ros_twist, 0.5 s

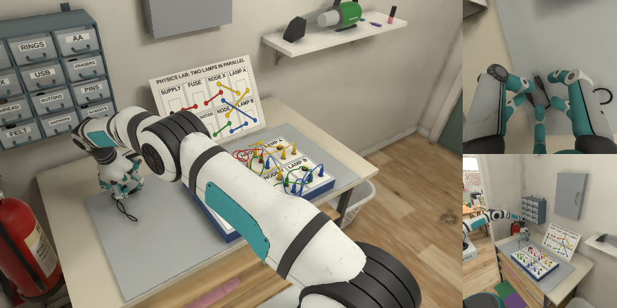R 787 126 53, 11 -27 -96, -38 88 -29, 36, tips 0 -26 133, 33 -11 147, 15 21 132, -15 21 133, -33 -11 147. Base. Camera -35 255 811, 66 -41 -63, -52 -85 1

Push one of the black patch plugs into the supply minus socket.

twist: {linear: {x: 0.004, y: -0.006, z: -0.012}, angular: {x: 0.00, y: 0.00, z: -0.23}}
gripper: {position: 0.036}
thumb: {thumb_x: 0.000, thumb_y: 0.000, thumb_z: 0.000}
index: {index_x: 0.000, index_y: 0.000, index_z: 0.000}
middle: {middle_x: 0.000, middle_y: 0.000, middle_z: 0.000}
ring: {ring_x: 0.000, ring_y: 0.000, ring_z: 0.000}
little: {little_x: 0.000, little_y: 0.000, little_z: 0.000}
cmd_vel: {linear: {x: 0.000, y: 0.000}, angular: {z: 0.000}}
